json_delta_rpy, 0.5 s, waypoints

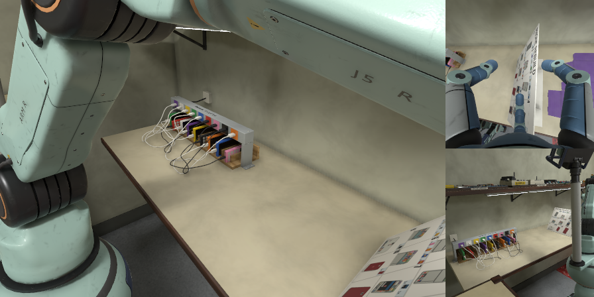R 381 -495 359, 81 23 -54, -15 -81 -57, 84, tips 0 -50 147, 43 25 146, -43 25 146. Base. Camera 8 -476 536, 55 70 -46, 79 -62 1

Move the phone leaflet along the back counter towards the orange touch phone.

{"arm": {"position": {"x": 57.6, "y": -41.8, "z": -52.0}, "rotation": {"roll": -6.3, "pitch": -2.0, "yaw": 9.8}, "thumb": {"thumb_x": 0.0, "thumb_y": 0.0, "thumb_z": -0.7}, "index": {"index_x": 0.2, "index_y": 0.2, "index_z": 0.0}, "middle": {"middle_x": -0.3, "middle_y": 0.1, "middle_z": 0.0}}}
